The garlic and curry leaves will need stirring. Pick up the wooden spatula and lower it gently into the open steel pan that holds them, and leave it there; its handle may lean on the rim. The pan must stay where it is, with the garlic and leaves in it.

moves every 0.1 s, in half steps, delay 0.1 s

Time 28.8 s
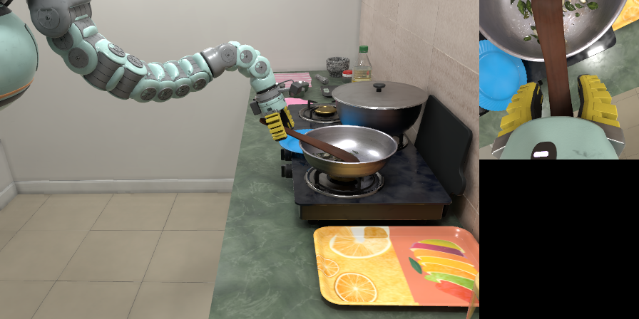C525 R524612530536592487466500406051e467568524

R493466502
R481440508
R466420512500500500500
R451418518
R442428521
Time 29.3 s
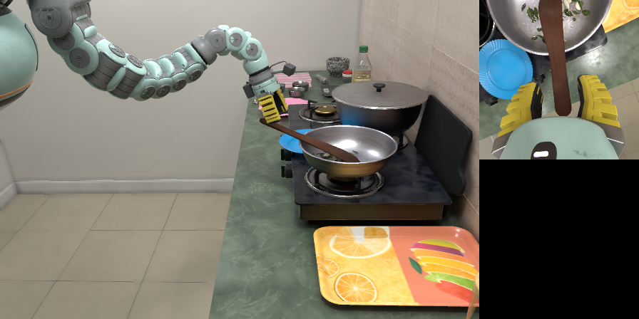C525 R519598532536592488466501406051e463563529

R442444521
R451460518
R470478510
hold
hold
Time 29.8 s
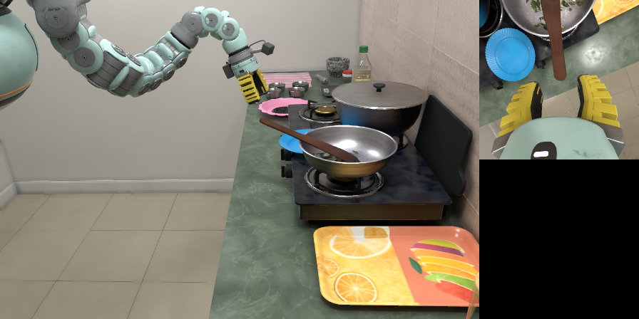C525 R507587535536592487466500406051e453557539

hold
R500500500
hold
hold
hold
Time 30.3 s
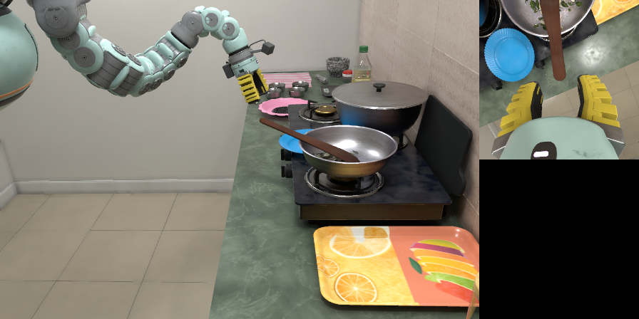C525 R508587535536592487466500406051e453557539

hold
hold
hold
hold
hold
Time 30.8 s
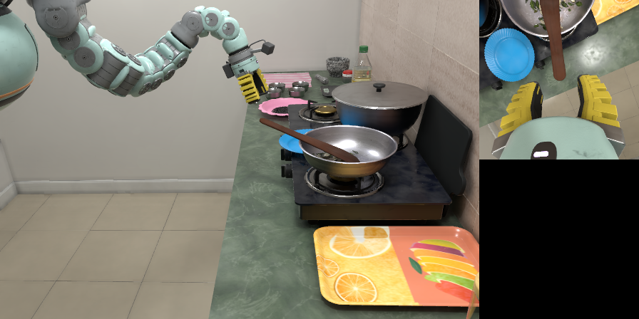C525 R508587535536592487466500406051e453557539

done
